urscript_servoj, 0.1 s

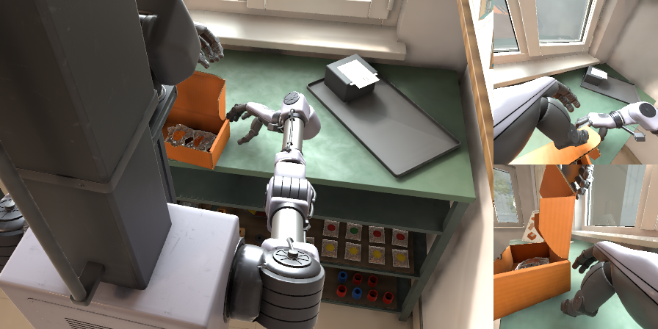R joints 55 -7 37 62 -69 -38, 677 28 836, -20 67 -72, 74 59 34, 62, tips 15 9 124, 24 85 125, 5 85 125, -14 86 122, -36 86 110. L joints 73 -1 47 41 -94 17, 713 95 1050, -34 -62 -70, -94 28 21, 44, tips 15 -17 124, 23 -76 125, 5 -77 125, -13 -77 122, -35 -78 110. Torso joints 357. Base. Camera -305 -255 1866, 63 16 -76, 23 -97 -2
servoj([0.9543, -0.1283, 0.6516, 1.0750, -1.2047, -0.6611]) # right
rq_move(91) # right
set_thumb([0.015, 0.009, 0.124]) # right
set_index([0.024, 0.085, 0.125]) # right
set_middle([0.005, 0.085, 0.125]) # right
set_ring([-0.014, 0.086, 0.122]) # right
set_little([-0.036, 0.086, 0.110]) # right
servoj([1.2727, -0.0237, 0.8184, 0.7136, -1.6467, 0.2968]) # left
rq_move(137) # left
set_thumb([0.015, -0.017, 0.124]) # left
set_index([0.023, -0.076, 0.125]) # left
set_middle([0.005, -0.077, 0.125]) # left
set_ring([-0.013, -0.077, 0.122]) # left
set_little([-0.035, -0.078, 0.110]) # left
set_torso([0.357])
set_base([0.000, 0.000, 0.0000])

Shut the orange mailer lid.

servoj([0.9215, -0.1593, 0.7059, 1.0390, -1.1938, -0.6308]) # right
rq_move(90) # right
set_thumb([0.015, 0.008, 0.124]) # right
set_middle([0.005, 0.085, 0.126]) # right
set_ring([-0.015, 0.086, 0.122]) # right
servoj([1.2476, -0.0234, 0.8532, 0.7150, -1.6554, 0.3032]) # left
set_index([0.023, -0.077, 0.125]) # left
set_middle([0.005, -0.076, 0.125]) # left
set_ring([-0.014, -0.078, 0.122]) # left
set_little([-0.034, -0.078, 0.110]) # left
